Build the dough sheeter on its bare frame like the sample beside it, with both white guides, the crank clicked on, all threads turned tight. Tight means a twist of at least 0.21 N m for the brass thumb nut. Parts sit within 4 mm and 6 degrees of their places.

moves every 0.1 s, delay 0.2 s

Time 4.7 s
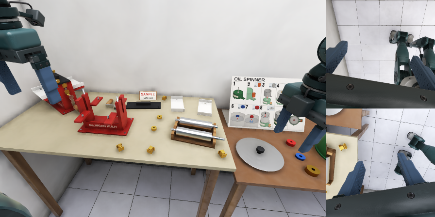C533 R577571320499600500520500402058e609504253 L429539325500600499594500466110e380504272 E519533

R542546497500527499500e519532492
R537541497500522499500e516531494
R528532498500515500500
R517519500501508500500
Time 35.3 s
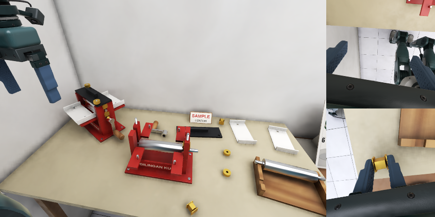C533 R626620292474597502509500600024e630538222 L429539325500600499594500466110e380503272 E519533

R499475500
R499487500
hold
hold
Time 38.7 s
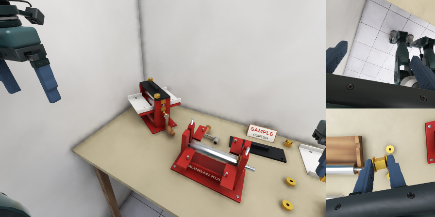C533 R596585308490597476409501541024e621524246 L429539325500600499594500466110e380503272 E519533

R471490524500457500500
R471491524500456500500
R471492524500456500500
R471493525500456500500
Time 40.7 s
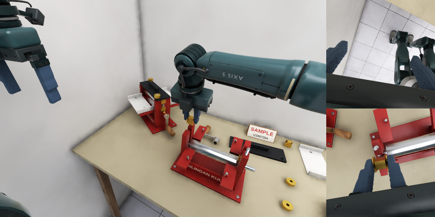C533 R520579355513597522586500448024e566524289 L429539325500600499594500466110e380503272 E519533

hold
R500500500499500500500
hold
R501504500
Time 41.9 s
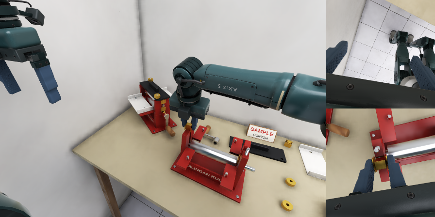C533 R520588355512597520587499450024e565528290 L429539325500600499594500466110e380503272 E519533

R499528500
R500523499
R500516499
R500508499
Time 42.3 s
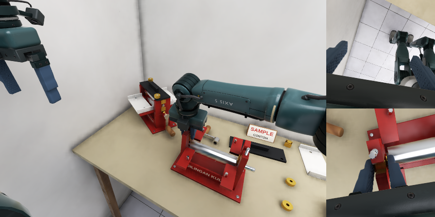C533 R520599355513597520587499450024e565534290 L429539325500600499594500466110e380503272 E519533

hold
hold
hold
R499500500499500500511
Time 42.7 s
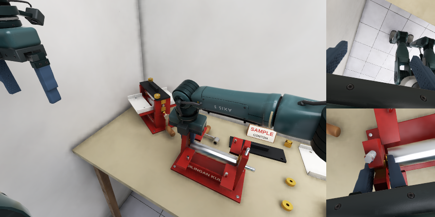C533 R520602355513597521587500450024e565536290 L429539325500600499594500466110e380503272 E519533

hold
hold
hold
R501498500
R500484500
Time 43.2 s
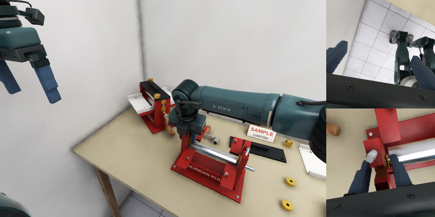C533 R519602355513597520587499450035e565536290 L429539325500600499594500466110e380503272 E519533

R500467499
R503455496
R508452490500501501500
R522458477500505501500
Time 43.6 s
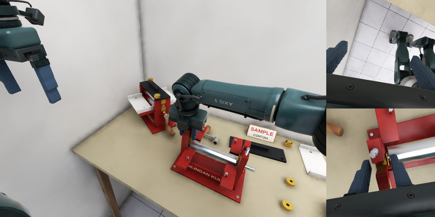C533 R519595355513597520587499450035e565532290 L429539325500600499594500466110e380503272 E519533

R535467465499511501500e544473481
R547478460498517501500
R553487461497521502500
R557496463497524503500
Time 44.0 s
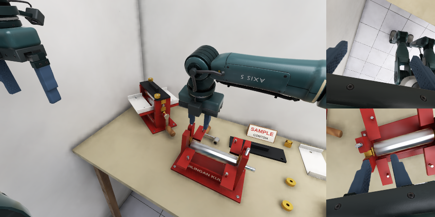C533 R528577346513597519583500444035e577521285 L429539325500600499594500466110e380503272 E519533

R559501466497526503500
R561506469497528503500
R562510472497529503500
R562514474497530504500e537507463
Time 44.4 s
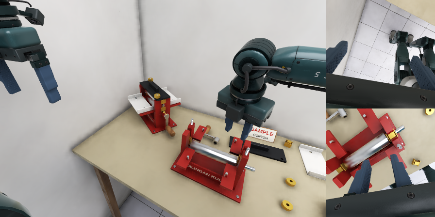C533 R551574331514598511560501420035e598518272 L429539325500600499594500466110e380503272 E519533

R561516476498530504500
R560516478499530504500
R560518479499530504500
R560520480500529504500
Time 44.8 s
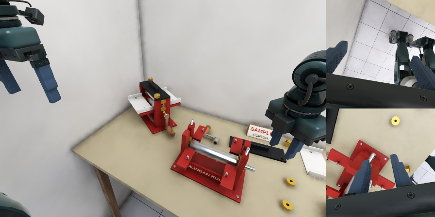C533 R577579319512599502520500402035e615521256 L429539325500600499594500466110e380503272 E519533

R559521480501528503500
R558521480501527503500
R558522479501526503500e512511467
R558522477501524503500
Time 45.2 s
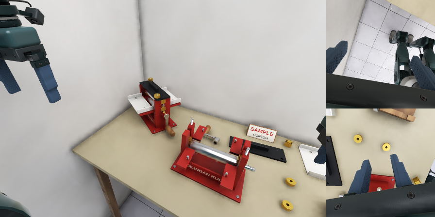C533 R602587311506600499478500403035e625528240 L429539325500600499594500466110e380503272 E519533

R555521476501521502500
R544517478501515501500
R531511483501510501500
R516505491
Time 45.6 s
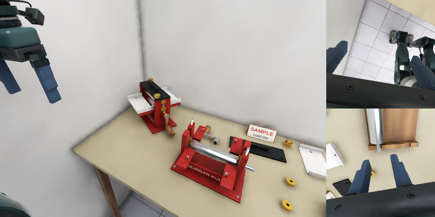C533 R627596301501600499445499417035e629534226 L429539325500600499594500466110e380503272 E519533

R505502497
hold
hold
R506509494500501500523
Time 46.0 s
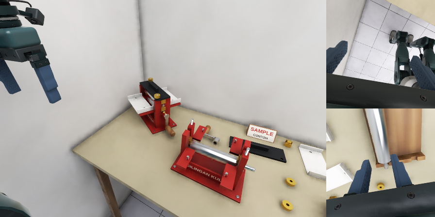C533 R635599296500600499438499422035e630536221 L429539325500600499594500466110e380503272 E519533

R512520488500502500500
R515532485501502500500
R513537487501502500500
R508536492
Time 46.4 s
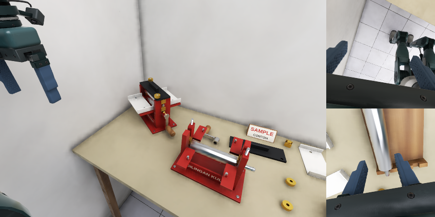C533 R638605293500600500436500423053e630537220 L429539325500600499594500466110e380503272 E519533

R503531498
R500527500
R500523500e500503507
R500513500
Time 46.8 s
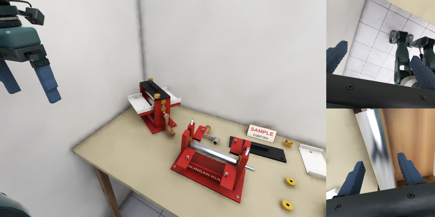C533 R641619290500600500435500424058e630541218 L429539325500600499594500466110e380503272 E519533

hold
R500500500
hold
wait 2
R500500500500500500460
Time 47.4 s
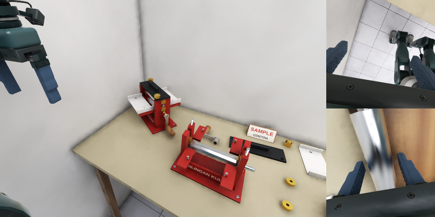C533 R641624290500600500435500424058e630542220 L429539325500600499594500466110e380503272 E519533

R500500500500500500460
R500500500500500500460
R500500500500500500460
R500500500500500499460
hold
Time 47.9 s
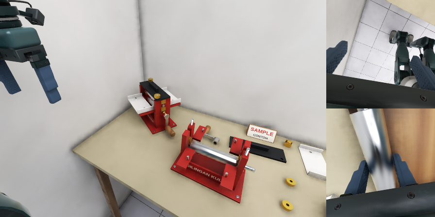C533 R641624290500600500435500424040e630542220 L429539325500600499594500466110e380503272 E519533

R500491500
R499476501
R491460507
R478451513
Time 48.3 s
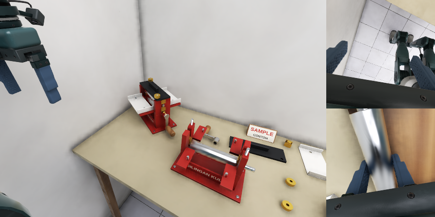C533 R641624290500600500435500424039e630542220 L429539325500600499594500466110e380503272 E519533

R465452520
R458458526
R455464528e495483527
R453467530
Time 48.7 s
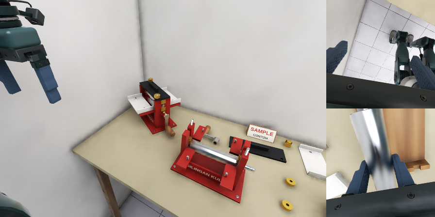C533 R633606295501600500435501424039e630538220 L429539325500600499594500466110e380503272 E519533

R452470530500499501500
R451472531500497501500
R452475532500496500500
R451477532500496500500
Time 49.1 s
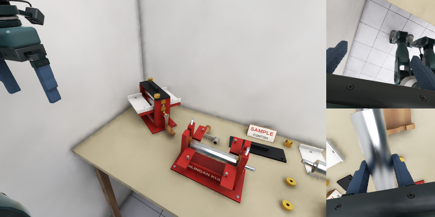C533 R613592307501600500436500423039e627531233 L429539325500600499594500466110e380503272 E519533

R449479532501497500500e477485541
R448481532501496500500e474486540
R448484532500496501500e470489541
R447488531500496501500e467493540
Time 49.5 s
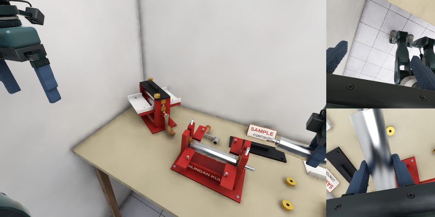C533 R592583321500600500440500420039e619526250 L429539325500600499594500466110e380503272 E519533

R445492529500496500500e464496538
R443495527500496500500e461497535
R443500523500496500500e460499532
R442504520501496500500e459502529
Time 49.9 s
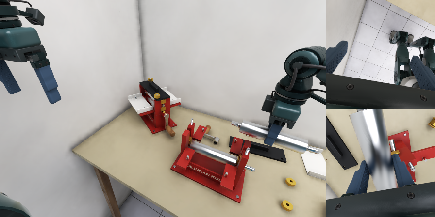C533 R570579334500600499445499417039e606523268 L429539325500600499594500466110e380503272 E519533

R448507514501497500500e464504523
R459509508e472503516
R475506503500499500500
R490502500
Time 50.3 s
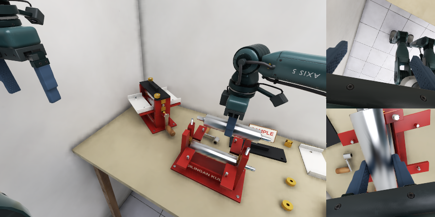C533 R546580342500600499449499414039e589523280 L429539325500600499594500466110e380503271 E519533

hold
R501498500
hold
R500501500
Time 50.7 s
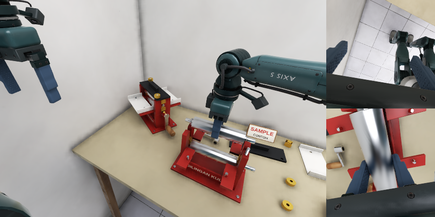C533 R539583343500600499450499413039e584524283 L429539325500600499594500466110e380503272 E519533

R500506500
R501510500500500501500
R501512500
R501511499
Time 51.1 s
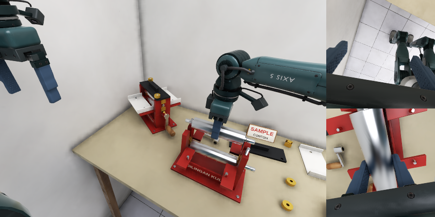C533 R539584343500600499450499413039e584525283 L429539325500600499594500466110e380503272 E519533

R500510499
R500509500
R500510500
R500512500501500500500
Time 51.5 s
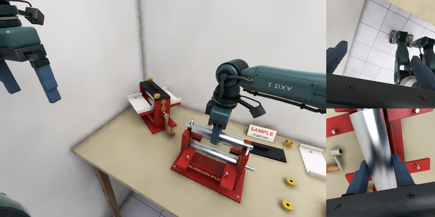C533 R540590343499600499450499413039e585528283 L429539325500600499594500466110e380503272 E519533

R500517500
R500517500
R500511500
R500504500
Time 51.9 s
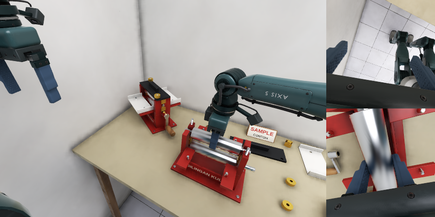C533 R540596343499600500450499414039e585531284 L429539325500600499594500466110e380503272 E519533

hold
hold
hold
R500499500500500500512
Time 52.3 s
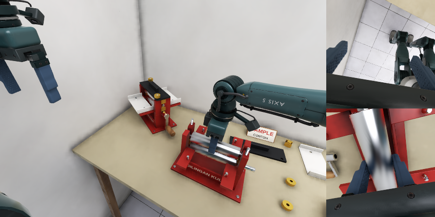C533 R540600343499600500450499413039e586533284 L429539325500600499594500466110e380503272 E519533

hold
hold
hold
R500493500
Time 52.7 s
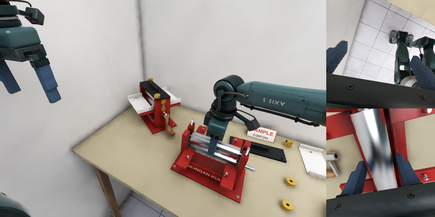C533 R540599344499600500450499414051e586532284 L429539325500600499594500466110e380503272 E519533

R500479500
R498468492500497500500
R496466479500490500500
R498476464500483500500
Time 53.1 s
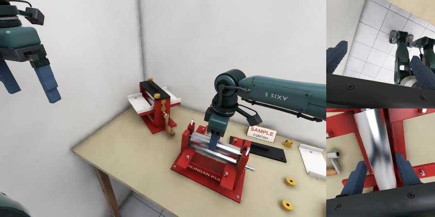C533 R540593343499600500450499413051e586531284 L429539325500600499594500466110e380503272 E519533

R502492452500478499500
R507505446500475499500
R510512444500473499500
R512518445500473500500
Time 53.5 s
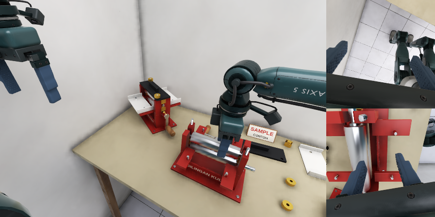C533 R539586327500600501474500403051e594524278 L429539325500600499594500466110e380503272 E519533

R513524447499475500500e529507475
R513531452499480500500
R512539460499486500500
R508541472499493500500
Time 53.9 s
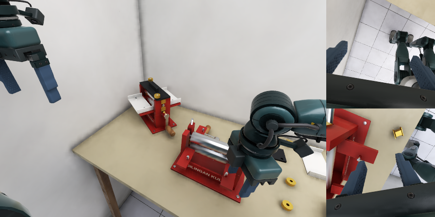C533 R544594304500600501511501401051e608526267 L429539325500600499594500466110e380503272 E519533

R504536486
R500524495500499500500
R500511499
R500502500
